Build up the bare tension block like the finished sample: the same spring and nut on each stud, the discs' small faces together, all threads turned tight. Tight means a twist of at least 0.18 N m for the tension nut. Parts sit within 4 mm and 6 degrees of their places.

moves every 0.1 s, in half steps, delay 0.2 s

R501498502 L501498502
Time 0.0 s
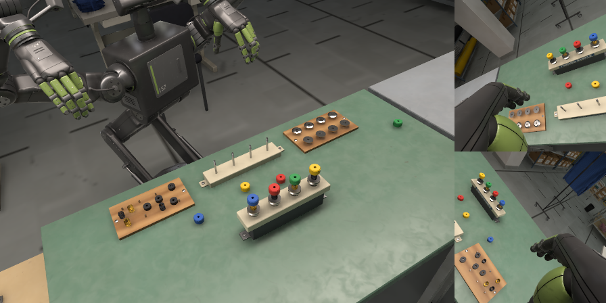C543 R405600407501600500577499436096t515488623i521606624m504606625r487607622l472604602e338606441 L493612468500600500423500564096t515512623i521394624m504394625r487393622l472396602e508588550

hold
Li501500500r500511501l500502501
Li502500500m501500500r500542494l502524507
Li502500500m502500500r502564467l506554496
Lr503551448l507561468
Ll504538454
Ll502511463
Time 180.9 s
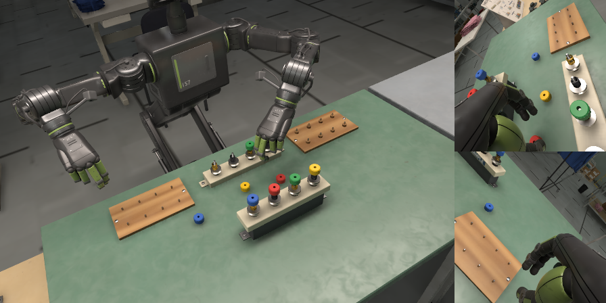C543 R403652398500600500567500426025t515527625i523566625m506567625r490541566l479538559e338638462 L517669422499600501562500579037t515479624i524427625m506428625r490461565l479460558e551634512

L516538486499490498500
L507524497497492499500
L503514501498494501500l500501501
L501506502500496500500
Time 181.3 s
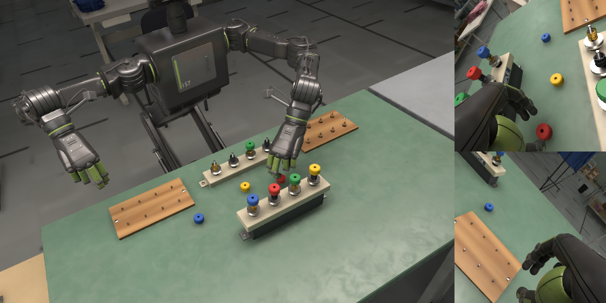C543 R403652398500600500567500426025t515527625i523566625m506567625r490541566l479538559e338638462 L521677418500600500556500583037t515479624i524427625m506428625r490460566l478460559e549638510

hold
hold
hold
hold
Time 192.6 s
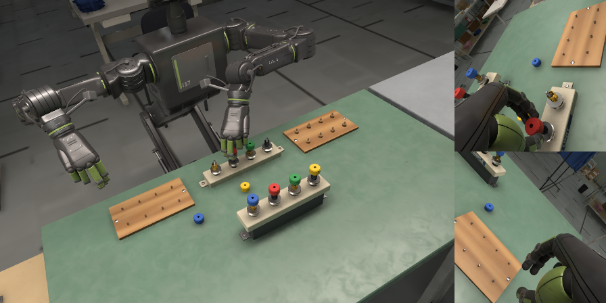C543 R403652398500600500567500426025t515527625i523566625m506567625r490541566l479538559e338638462 L488670432500600500542500591019t516470624i524436625m506436625r491459557l479460552e549632510

L503500501500596500500
L501500502500600500500t500481494r500499499l500499500e443510455
Re500500500 L501500502500598500500
L501500502500592500500t500483495i499509498m500507498e416476452
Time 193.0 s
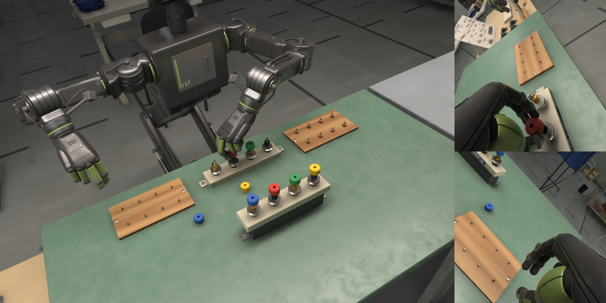C543 R403652398500600500567500426025t515527625i523566625m506567625r490541566l479538559e338637462 L488670432500600500590500544019t516470624i524435625m506436625r490458556l479459551e542639504

L502500504500574500500t500493498i499504499m500503499
L501500502499550498500t500501500i500499500m500499500r500501500l500501500e432476469
L502500504499512498500t500503500i500497500m500497500
L502500504499474498500t500504500i500495500m500495500
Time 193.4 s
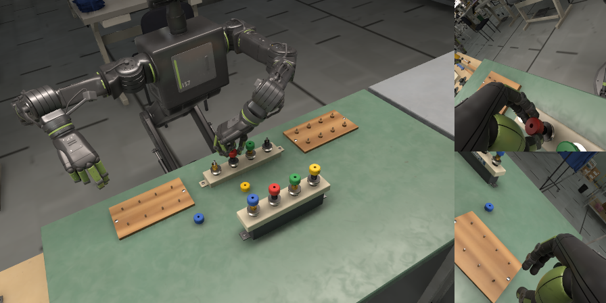C543 R403652398500600500567500426025t515527625i523566625m506567625r490541566l479538559e338638462 L487670432499600501599501486020t516471624i524435625m506435625r490457556l478458551e526634495

L504500505499438498500t499506500i500493500m500493500r500502502l500500502
L504498505499412498500i500496500m500496500r500501506l501501503e589492553
L501496506497402499500r500500505l501502507
L498496505498400501500r500500504
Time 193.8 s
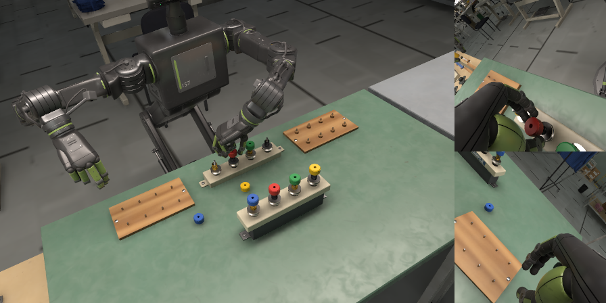C543 R403652398500600500567500426025t515527625i523566625m506567625r490541566l479538559e338638462 L488670432500600501599500512032t516476625i524429625m506429625r490460557l478459552e539634502

L497496503498406501500e538448542
L499496503498412501500r500500502l500500502
L499496503498416501500r500500502
L499498503499418503500r500500502e480430509
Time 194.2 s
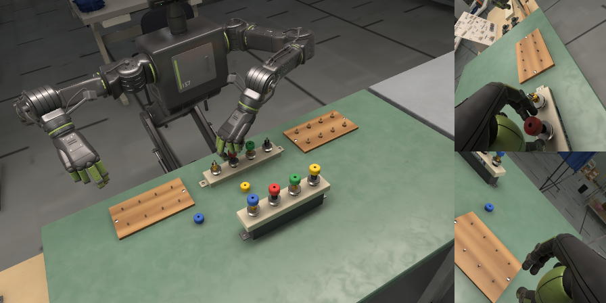C543 R403652398500600500567500426025t515527625i523566625m506567625r490541566l479538559e338637462 L488670432501600500567499574035t515478625i524428625m506429625r490460562l479461558e548624512

L499498503499418503500r500500502
L499498503500412500500r500500502e456452484
L499496503500406500500
L498496501500400500500
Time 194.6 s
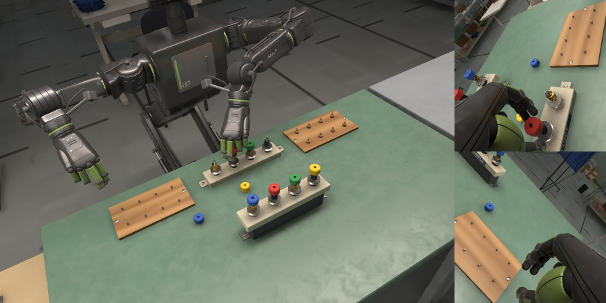C543 R403652398500600500567500426025t515527625i523566625m506567625r490541566l479538559e338638462 L488670432500600500513500599035t515478625i524428625m506429625r490460565l478461559e543611512

L498498501500398500500
L498496501498396501500e421512449
L500496500498396501500e432556440
L501498502500400500500e434576439
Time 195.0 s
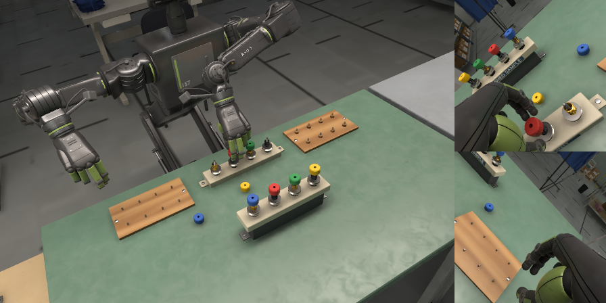C543 R403652398500600500567500426025t515527625i523566625m506567625r490541566l479538559e338638462 L487670432500600500443500582035t515478625i524428625m506429625r490460566l478461559e528608504

L502500504503406501500t500498500i500501500m500501500
L500502504503424501500t500494500i500505500m500504500
L498500505502444499500m500504500
L500498504500468500500t500495500i500505500m500504500
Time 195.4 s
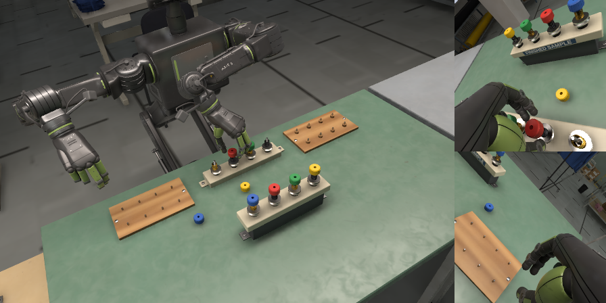C543 R403652398500600500567500426025t515527625i523566625m506567625r490541566l479538559e338638462 L487670432500600500403500525033t515477625i524429625m506429625r490460566l478461559e515619494

L502500504500488500500t500495500i500505500m500504500
Lt500495500i500505500m500504500
L501498502500500500500t499500500i500501500m500505500
Lt500495498i499502499m500501499
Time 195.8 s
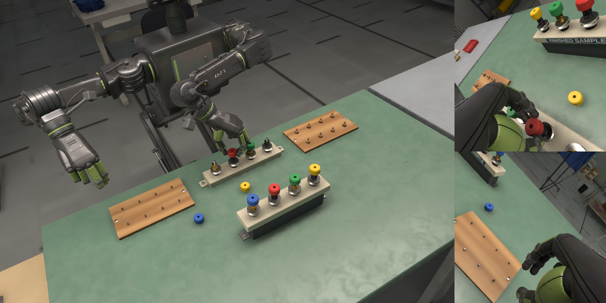C543 R403652398500600500567500426025t515527625i523566625m506567625r490541566l479538559e338638462 L487670432500600500400500505023t516472625i524435626m506434625r490460566l478461559e511620493

Lt501487496i499506498m500504498r500500498l501499498
L499500503500512500500t501484495i499507498m500505497r500500497
L499498503500532500500l501499497
L502496504500558500500i499507498m499506498r500500497
L502496504500584500500t501487497r500500497l500500498e569480529
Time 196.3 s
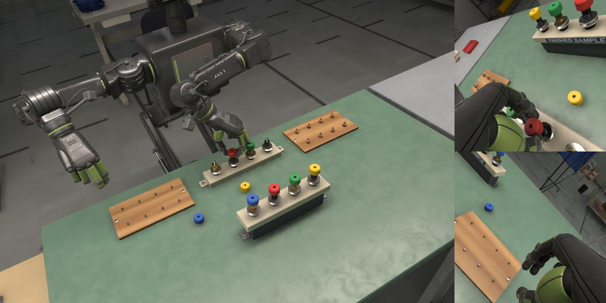C543 R403652398500600500567500426025t515527625i523566625m506567625r490541566l479538559e338638462 L487670432500600500401500511020t516470624i524436625m507435625r490460564l479460557e513620493

L502496504501598502500r500500497l500500498
L502496504501602502500t501486496i498508498m500507498r500500497l500500498
L502498504499602503500t501484495i498509498l500499498e584508542
L502498504498602501500t501482494i498510497m500508497r500499497l500499498
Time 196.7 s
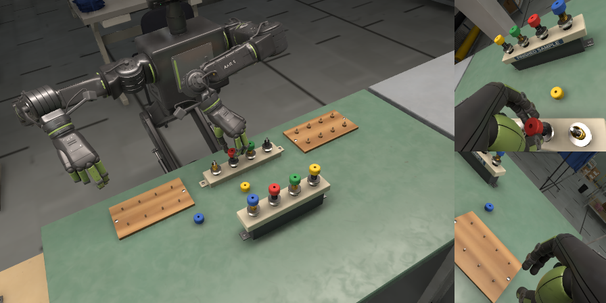C543 R403652398500600500567500426025t515527625i523566625m506567625r490541566l479538559e338638462 L487670432500600501426500568020t516470624i524436625m506435625r490460561l479460555e530618501

L502498504500602500500t501481494l500499498
L502498504500602500500
L503498503501600502500m500509497r499499499l500499499
L503498501501594502500
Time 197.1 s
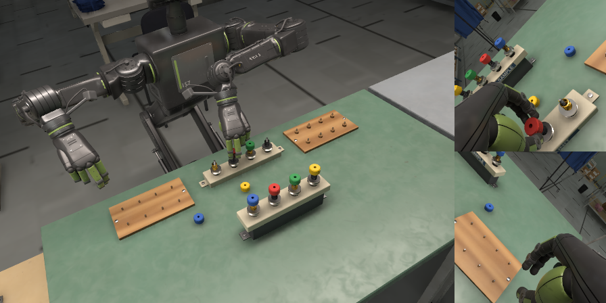C543 R403652398500600500567500426025t515527625i523566625m506567625r490541566l479538559e338638462 L487670432501600500493500600019t516469624i524436625m506435625r490459557l479459552e546623509

L503498501501590502500
L503500501501590502500t500482494m500509496r500499499
L503500501500590500500
L503498501500596500500
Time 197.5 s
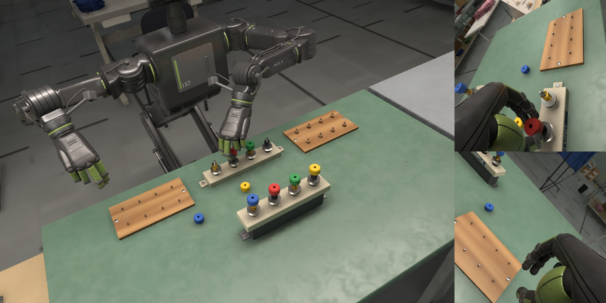C543 R403652398500600500567500426025t515527625i523566625m506567625r490541566l479538559e338638462 L488670432500600500559500581019t516470624i524436625m506435625r490458557l478458551e549634510

L503498501500600500500
L502500499500596500500e421500445
L500500500500588500500t500486496i499508498m500506498e415472450
Re498500501 L501498502500568500500t500495499i500503500m500502500
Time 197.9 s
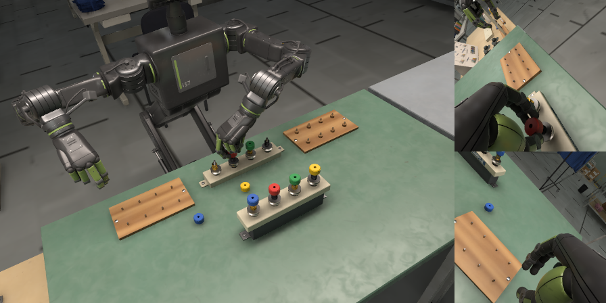C543 R403652398500600500567500426025t515527625i523566625m506567625r490541566l479538559e338638462 L488670432499600500597500524019t516470624i524436625m506436625r490458556l478458551e537639501

L501498502499544498500t500501500i500499500m500499500e439478470
L501498502501506497500t500503500i500497500m500497500
L502498504501468497500t499505500i500495500m500495500
L502500505499432498500t498506500i499493500m500494500r500500503l501502503e579502542
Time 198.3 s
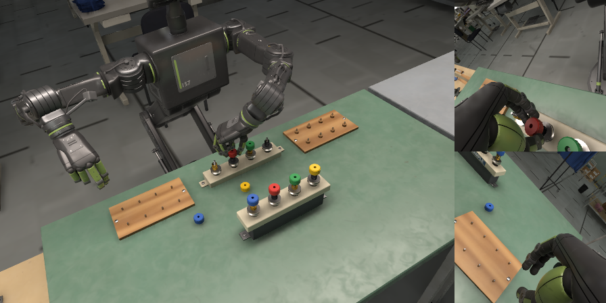C543 R403652398500600500567500426025t515527625i523566625m506567625r490541566l479538559e338638462 L487670431499600500599501484023t517472625i524434626m506434625r490458556l478458551e527634495

L502500505499410498500i500496500m500496500r500501504l500501503
L501498506498400501500r500500505l501502505
L498496505498400501500t500501500r500501504l500501503e557460551
L497496503498408501500r500500503
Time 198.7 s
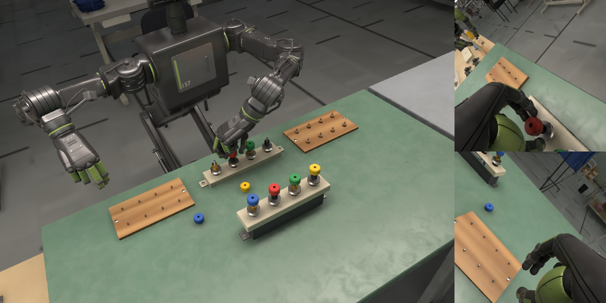C543 R403652398500600500567500426025t515527625i523566625m506567625r490541566l479538559e338638462 L488670432501600501594499534034t515478625i524428626m506429625r490458559l478459554e544633506

L497496503498414501500r500500502l500500502
L497498503499416503500r500500502e495430518
L499498503501418502500r500500502
L499498503500416500500l500500501e472460491
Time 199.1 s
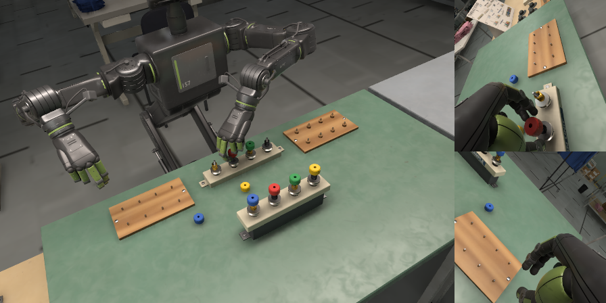C543 R403652398500600500567500426025t515527625i523566625m506567625r490541566l479538559e338638462 L488670432501600500553500585035t515478625i524428626m506429625r490458563l478460557e548620513

L499496503500408500500r500501501e464482477
L500496500498402501500r500501501l501500501
L500496500498398501500
L498496501500396500500
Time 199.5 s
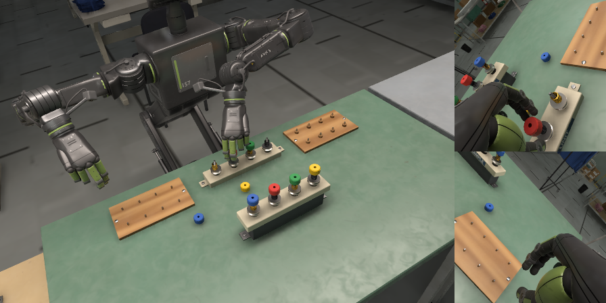C543 R403652398500600500567500426025t515527625i523566625m506567625r490541566l479538559e338638462 L487670432500600501491499600035t515478625i524428626m506429625r490459565l478460559e540613509

L498498501500396500500l500501501e419516446
L499498503500396500500e421538445
L502500504500400500500
L500500504502410499500t500494500i500506500m501504500
